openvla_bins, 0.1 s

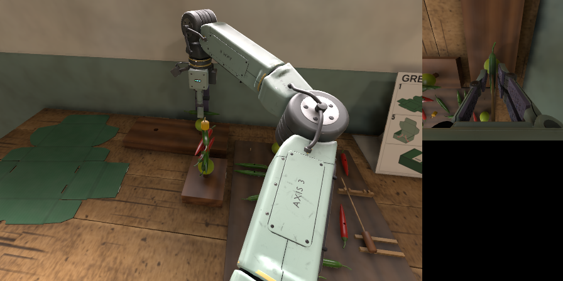R -32 -100 676, -1 76 65, 14 -65 75, 21. Base. Camera 1358, 0 -76 -65

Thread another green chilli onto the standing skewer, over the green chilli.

128 127 128 128 128 128 57 128 128 128
